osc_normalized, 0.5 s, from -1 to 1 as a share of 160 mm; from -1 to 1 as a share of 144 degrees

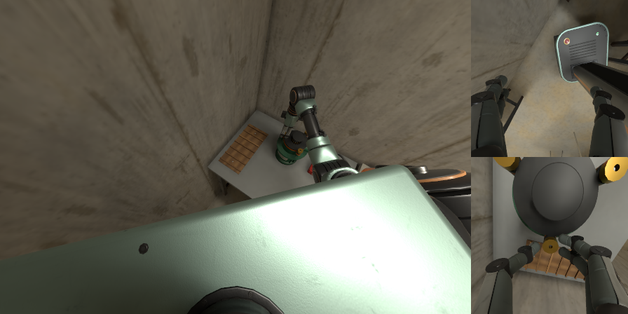R 509 -367 198, 0 0 -100, -85 52 0, 29, tips 0 -24 146, 12 22 147, -12 22 147. L 70 275 53, 0 0 -100, -27 -96 0, 126, tips 0 75 146, 12 -74 147, -12 -74 147. Base. Camera 111 -15 867, 42 -10 -90, -23 -97 0

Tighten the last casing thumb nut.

[0.000, 0.005, -0.020, 0.000, -0.001, 0.093, 0.55, 0.000, 0.000, 0.000, 0.000, 0.000, 0.000, 0.000, 0.000, 0.000, 0.000, 0.000, 0.000, 0.000, 0.000, 0.000, -1.00, 0.000, 0.000, 0.000, 0.000, 0.000, 0.000, 0.000, 0.000, 0.000, 0.000, 0.000, 0.000]
